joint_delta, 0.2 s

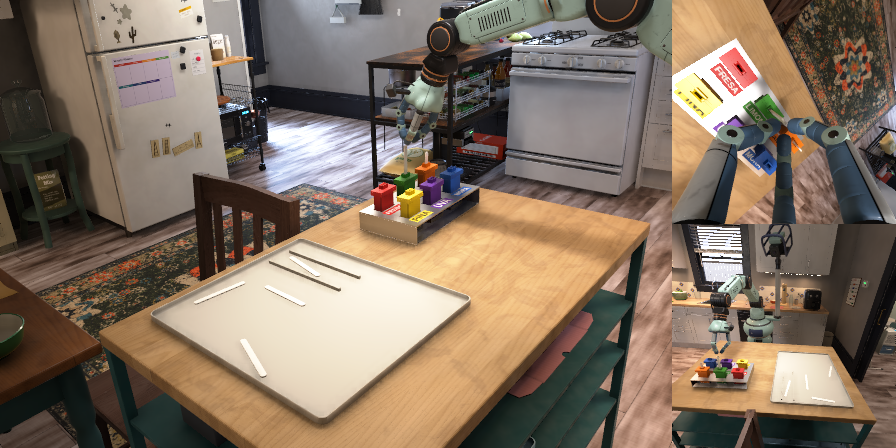R joints 1 47 56 1 47 59, 753 -7 204, 43 0 -90, 46 -86 21, 11, tips 0 -13 146, 12 7 147, -12 7 147. Torso joints 306. Base. Camera -38 1077 574, 64 -66 -40, -74 -67 -6

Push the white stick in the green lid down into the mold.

R498541422492568516491t500504500i496497500m505497500
